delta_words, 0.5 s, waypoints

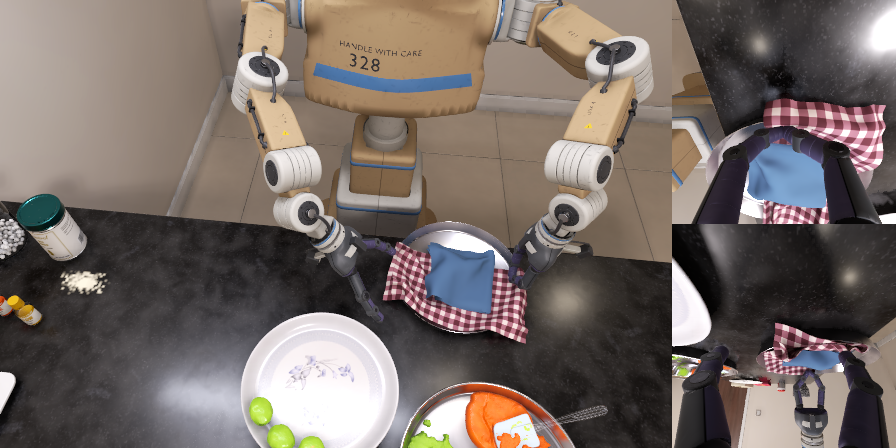R 89 811 455, 65 74 -15, 23 0 97, 126, tips 0 -73 146, 0 73 147. L 350 838 481, -14 99 2, -11 0 -99, 0, tips 0 5 143, 0 -5 145. Camera 867, 0 81 59, 100 0 0

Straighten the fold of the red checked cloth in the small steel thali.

R right 1 away 1 tipaway 0 close 18t500512500i500488500 L right 1t500480487i500532478
